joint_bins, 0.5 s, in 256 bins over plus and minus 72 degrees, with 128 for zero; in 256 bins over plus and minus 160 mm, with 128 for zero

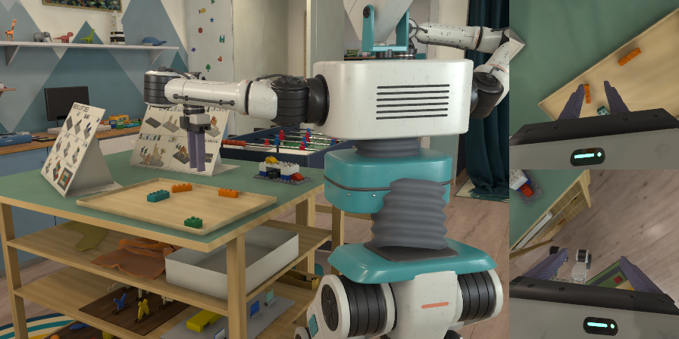R joints 127 52 -99 114 -61 99 -116, 369 -218 232, 0 0 -100, -2 -100 0, 128. L joints 103 65 -102 88 -84 90 -49, 483 413 87, 1 0 -100, -95 -30 0, 48. Torso joints 249. Base. Camera -982 537 394, 96 -20 -22, -21 -98 -2

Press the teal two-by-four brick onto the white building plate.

128 128 128 128 128 128 128 255 125 151 129 125 123 128 147 96 128 128 128 128
